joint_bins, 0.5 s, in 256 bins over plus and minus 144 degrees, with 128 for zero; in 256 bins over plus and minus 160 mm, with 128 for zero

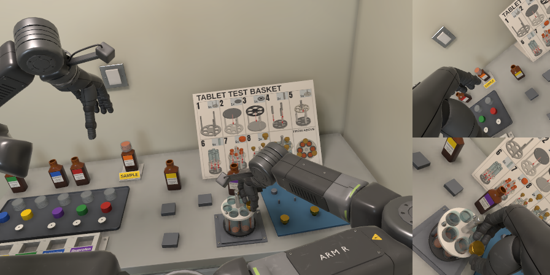R joints 101 77 -105 114 72 -49 29, 463 -332 111, 0 0 -100, 96 27 0, 21, tips 15 28 124, 24 64 125, 6 65 125, -9 41 58, -22 40 53. L joints 112 12 -64 92 74 -112 74, 437 -12 407, 0 0 -100, -100 0 0, 96, tips 15 12 123, 21 -106 124, 4 -106 125, -13 -107 122, -28 -104 102. Torso joints 304. Base. Camera -198 -300 721, 85 8 -51, 2 -99 -11

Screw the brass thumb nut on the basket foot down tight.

125 121 131 133 110 105 175 2 131 155 118 127 114 123 127 115 122 128 128 124 128 128 124 128 128 128 128 128 128 128 255 128 128 128 128 128 128 128 128 128 128 128 128 128 128 128 128 128 128 128
